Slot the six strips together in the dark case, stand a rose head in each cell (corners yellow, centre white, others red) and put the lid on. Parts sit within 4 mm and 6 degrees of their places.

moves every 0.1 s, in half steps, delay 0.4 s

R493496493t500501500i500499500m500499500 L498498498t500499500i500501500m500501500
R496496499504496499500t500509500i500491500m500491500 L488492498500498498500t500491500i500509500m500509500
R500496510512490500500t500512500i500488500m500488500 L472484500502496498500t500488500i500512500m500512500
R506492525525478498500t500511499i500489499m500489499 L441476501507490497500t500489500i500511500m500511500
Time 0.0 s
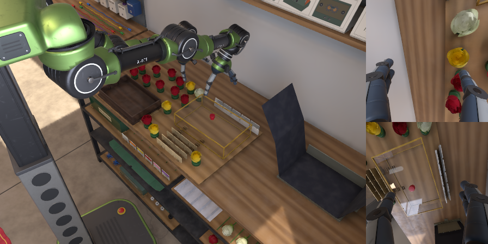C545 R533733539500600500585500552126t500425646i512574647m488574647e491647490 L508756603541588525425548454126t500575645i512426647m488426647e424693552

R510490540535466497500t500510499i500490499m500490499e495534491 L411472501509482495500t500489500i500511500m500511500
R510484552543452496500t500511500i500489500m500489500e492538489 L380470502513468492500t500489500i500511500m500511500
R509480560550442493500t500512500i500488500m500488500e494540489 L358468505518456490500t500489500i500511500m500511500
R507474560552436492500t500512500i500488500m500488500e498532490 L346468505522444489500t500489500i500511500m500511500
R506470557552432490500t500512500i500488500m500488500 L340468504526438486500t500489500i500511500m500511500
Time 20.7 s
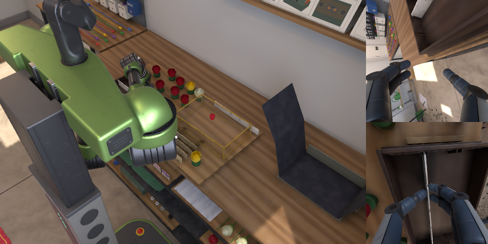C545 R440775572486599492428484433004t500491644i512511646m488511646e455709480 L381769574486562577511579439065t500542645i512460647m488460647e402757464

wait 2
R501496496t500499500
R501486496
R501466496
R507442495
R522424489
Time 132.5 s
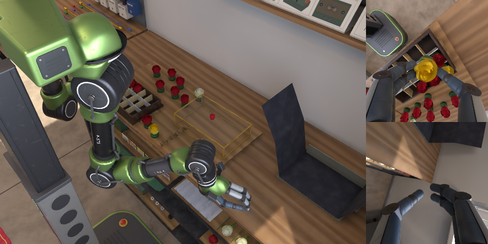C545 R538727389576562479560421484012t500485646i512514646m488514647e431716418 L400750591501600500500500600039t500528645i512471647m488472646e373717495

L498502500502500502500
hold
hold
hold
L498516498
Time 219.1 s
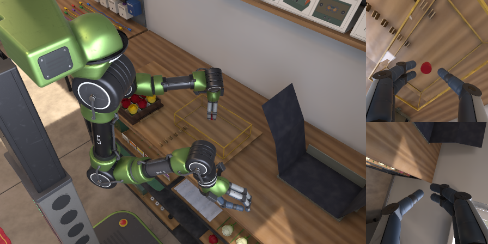C545 R538727388576562480560421484012t500485646i512514646m488514647e431716418 L525759524499600493515507599040t500529646i512472647m488473647e437692501

Lt500478487i500518491m500518491
Lt500473485i500521490m500521490
Lt500472483i500523489m500523489
hold
Li500524489
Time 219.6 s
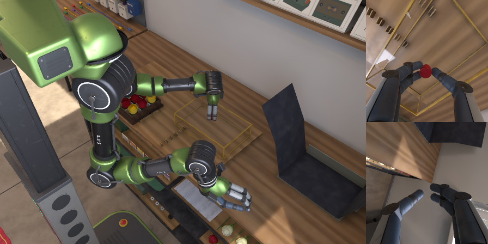C545 R538727388576562480560421484012t500485646i512514646m488514647e431716418 L525762524499600493515507599015t500516645i512483647m488484647e437692501

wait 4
L496494499
hold
hold
hold
L498480502
L496462501
L496432501
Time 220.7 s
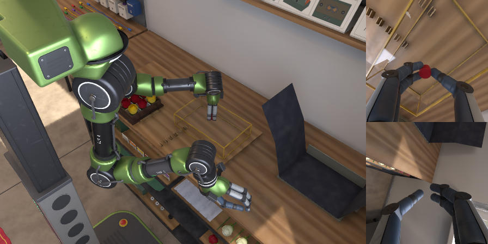C545 R538727388576562480560421484012t500485646i512514646m488514647e431716418 L525762524499600493515507599013t500514644i512484646m488485646e437692501

L490408502t500474485i500524488m500524488
L470398514
L443406528
L412428546
L388452558500502500500
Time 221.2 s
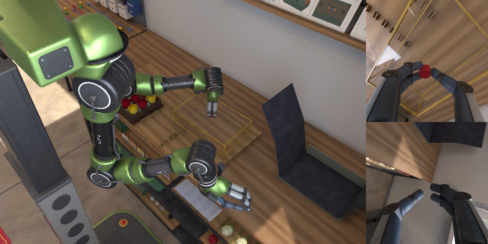C545 R538727388576562480560421484012t500485646i512514646m488514647e431716418 L525755524499600493515507599012t500514643i512484646m488485646e436693501

L373472566
L368484569
L366490569
L366492571500502502500
L366492569
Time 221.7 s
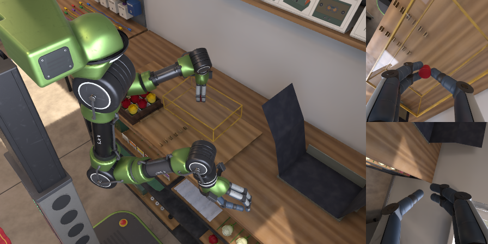C545 R538727388576562480560421484012t500485646i512514646m488514647e431716418 L510740532500600493516507599012t500514643i512484646m488485646e426701503

L366492569
L366492569502502500500
L366492569
L368492569
L368492569
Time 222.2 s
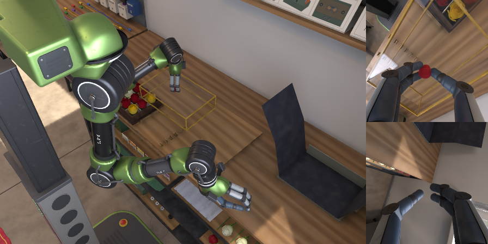C545 R538727388576562480560421484012t500485646i512514646m488514647e431716418 L483738547499600493517507598012t500514643i512484646m488485646e406711506

L368492569500502502500
L368492569
L371494568
L373502566
L384520559
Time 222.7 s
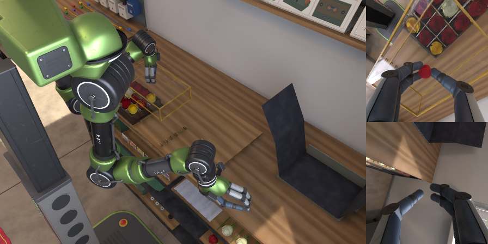C545 R538727389576562480560421484012t500485646i512514646m488514647e431716418 L455737562500600493517507598012t500514643i512484646m488485646e389716505

L404538548
L435548531502502500500
L465544517
L485528506t500475486i500525487
hold
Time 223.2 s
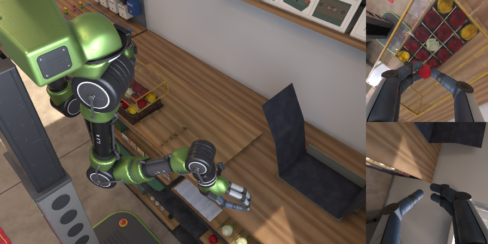C545 R538727389576562480560421484012t500485646i512514646m488514647e431716418 L429738576499600493518507598012t500514643i512484646m488485646e379717501

L498502498
hold
hold
hold
hold
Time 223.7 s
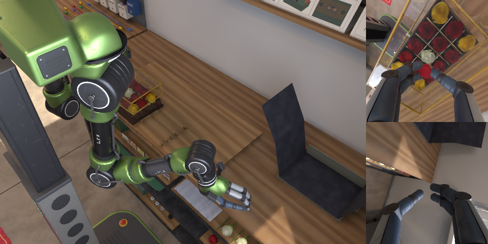C545 R538727389576562479560421484012t500485646i512514646m488514647e431716418 L423746580499600493519507598011t500513643i512484646m488486645e375717498

hold
L500498498
hold
hold
hold
L498496498t500476487i500526486
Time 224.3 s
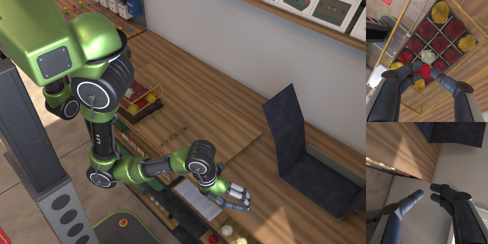C545 R538727389576562479560421484012t500485646i512514646m488514647e431716418 L423746580499600494519507598011t500513643i512484646m488486645e375717498

L498498498496506499500
L498502500494514501500
L500506500
L500508500
L500510498
L498510498
